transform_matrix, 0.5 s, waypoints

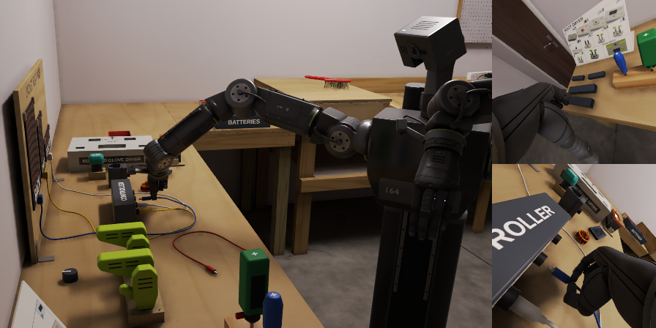R 167 -779 32, 0 0 -100, -76 -64 0, 0, tips 15 31 90, 17 44 92, 5 37 53, -8 35 47, -18 35 43. L 542 52 303, 0 0 -100, -100 0 0, 81, tips 13 10 103, 18 -89 104, 3 -90 105, -11 -90 102, -24 -88 86. Base. Camera 1342 124 628, -85 -42 -31, -45 89 3
right matrix: 0.644 -0.765 -0.003 0.167 -0.765 -0.644 0.005 -0.779 -0.005 -0.001 -1.000 0.032; gripper: 0.000; thumb: 0.015 0.031 0.090; index: 0.017 0.044 0.092; middle: 0.005 0.037 0.053; ring: -0.008 0.035 0.047; little: -0.018 0.035 0.043
left matrix: 0.001 -1.000 -0.002 0.542 -1.000 -0.001 0.002 0.052 -0.002 0.002 -1.000 0.303; gripper: 0.081; thumb: 0.013 0.010 0.103; index: 0.018 -0.089 0.104; middle: 0.003 -0.090 0.105; ring: -0.011 -0.090 0.102; little: -0.024 -0.088 0.086
base: 0.000 0.000 0.000

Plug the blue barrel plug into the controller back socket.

right matrix: 0.644 -0.765 -0.003 0.175 -0.765 -0.644 0.004 -0.789 -0.005 -0.001 -1.000 0.034; thumb: 0.016 0.036 0.088; index: 0.017 0.039 0.089; middle: 0.005 0.037 0.054; ring: -0.008 0.035 0.048
left matrix: 0.001 -1.000 -0.003 0.542 -1.000 -0.001 0.003 0.052 -0.003 0.003 -1.000 0.303
